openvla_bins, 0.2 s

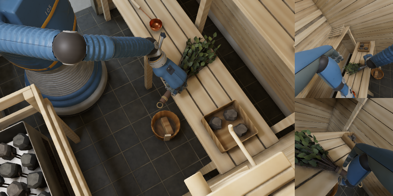R 137 -68 1425, -1 37 93, 81 55 -21, 28, tips 27 37 198, 27 111 200, 10 70 119, -18 64 106. L -8 -474 1071, 0 37 93, -96 -27 11, 154, tips 26 17 196, 37 -167 198, 7 -168 200, -22 -169 194. Camera 1903, 0 -37 -93

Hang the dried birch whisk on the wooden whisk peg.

128 131 137 128 128 128 33 128 130 128 129 125 128 128 128 128 128 128 128 128 128 128 128 128 128 255 128 128 128 128 128 128 128 128 128 128 128 128
